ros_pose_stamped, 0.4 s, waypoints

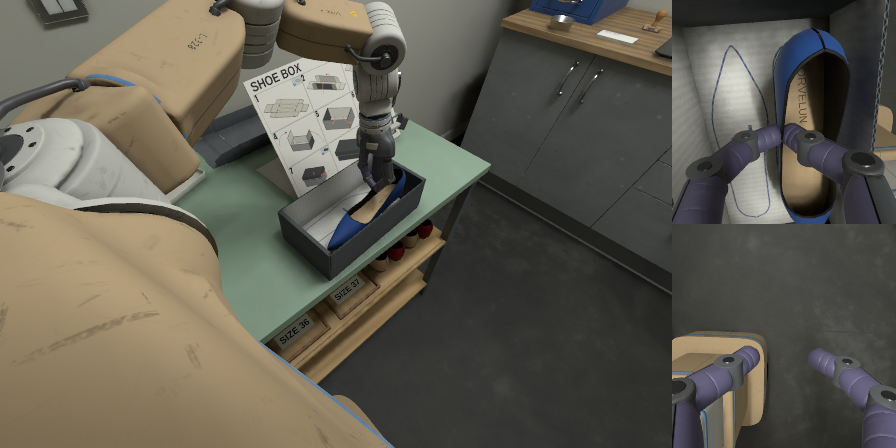R 400 -341 962, 20 0 -98, 0 -100 0, 36, tips 0 -26 146, 0 26 146. L 472 391 894, 5 -10 -99, 2 -99 10, 0, tips 0 6 145, 0 -7 145. Base. Head 49 50. Camera 72 59 1371, 42 49 -77, 76 -65 0
right_pose: {position: {x: 0.4000, y: -0.3409, z: 0.9625}, orientation: {x: -0.995, y: 0.000, z: -0.099, w: 0.002}}
right_gripper: {position: 0.0356}
right_thumb: {thumb_x: 0.0000, thumb_y: -0.0262, thumb_z: 0.1457}
right_index: {index_x: 0.0000, index_y: 0.0259, index_z: 0.1465}
left_pose: {position: {x: 0.4718, y: 0.3906, z: 0.8939}, orientation: {x: 0.998, y: 0.011, z: 0.022, w: 0.049}}
left_gripper: {position: 0.0000}
left_thumb: {thumb_x: 0.0000, thumb_y: 0.0055, thumb_z: 0.1453}
left_index: {index_x: 0.0000, index_y: -0.0075, index_z: 0.1455}
base: {forward: 0.0000, left: 0.0000, turn_left: 0.000}
head: {pan: 0.863, tilt: 0.871}

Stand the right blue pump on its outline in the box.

right_pose: {position: {x: 0.3999, y: -0.3409, z: 0.9625}, orientation: {x: -0.995, y: 0.000, z: -0.099, w: 0.001}}
right_gripper: {position: 0.0353}
right_thumb: {thumb_x: 0.0000, thumb_y: -0.0263, thumb_z: 0.1457}
right_index: {index_x: 0.0000, index_y: 0.0260, index_z: 0.1464}
left_pose: {position: {x: 0.4709, y: 0.3908, z: 0.8589}, orientation: {x: 0.998, y: 0.011, z: 0.024, w: 0.050}}
left_thumb: {thumb_x: 0.0000, thumb_y: 0.0031, thumb_z: 0.1438}
left_index: {index_x: 0.0000, index_y: -0.0030, index_z: 0.1435}
